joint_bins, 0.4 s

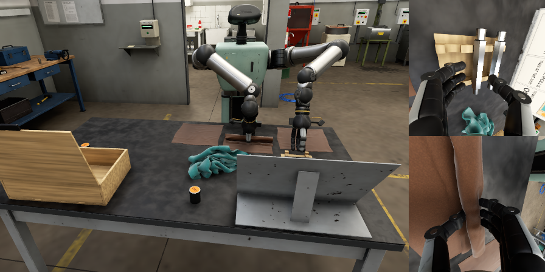R joints 109 -4 -130 75 -55 57 -2, 465 30 31, -49 6 -87, -86 10 50, 22, tips 0 -27 145, 23 12 147, 0 12 147, -23 12 148. L joints 113 41 -121 99 -54 -6 -39, 665 234 79, 44 -5 -89, 89 -9 45, 42, tips 0 31 145, 23 -29 147, 0 -29 147, -23 -29 146. Torso joints 690. Base. Camera 1679 -106 666, -88 -7 -46, -6 100 -3

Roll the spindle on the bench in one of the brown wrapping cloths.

128 128 128 129 128 128 128 14 128 128 128 128 128 128 128 128 128 128 128 128 128 128 128 128 128 128 128 84 128 128 128 128 128 128 128 128 128 128 128 128 128 128 128 128
